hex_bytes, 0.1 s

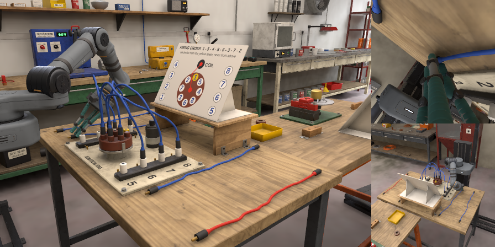R -480 416 1265, -61 70 -36, 60 71 37, 19. Base. Camera 446, 0 29 96, 100 1 0

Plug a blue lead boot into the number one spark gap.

7FD7CC7CE800800800FFC800800800
